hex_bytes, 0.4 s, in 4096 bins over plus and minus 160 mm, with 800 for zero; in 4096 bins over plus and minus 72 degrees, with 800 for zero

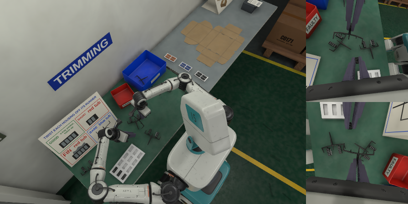R -124 1249 561, -2 100 2, -71 -3 70, 6. L -185 1266 441, 45 85 28, 82 -27 -51, 13. Base. Camera 2141, -4 88 47, 100 4 0

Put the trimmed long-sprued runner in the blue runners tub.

453AC76557AD7FB991FFFB4C4DF7FD95182C84AFFF800800800
